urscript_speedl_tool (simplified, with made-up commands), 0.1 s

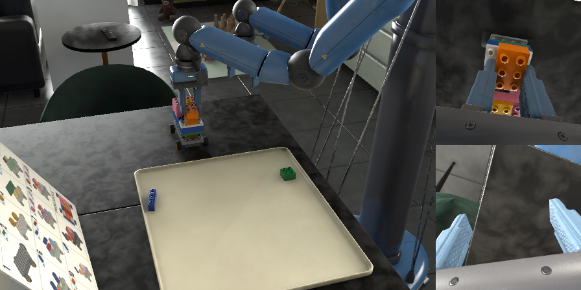R 76 702 1529, -1 100 0, 70 1 -71, 94. L -83 662 1242, 0 100 0, -97 0 -25, 30. Base. Camera 1542, -1 53 85, 100 1 0

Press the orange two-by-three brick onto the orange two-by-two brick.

right: speedl(in_tool([0.000, 0.000, 0.000, 0.00, 0.00, 0.00]), a=5)
right: rq_move(0)
left: speedl(in_tool([-0.002, -0.004, 0.017, 0.00, 0.00, 0.00]), a=5)
left: rq_move(254)
set_base([0.000, 0.000, 0.00])
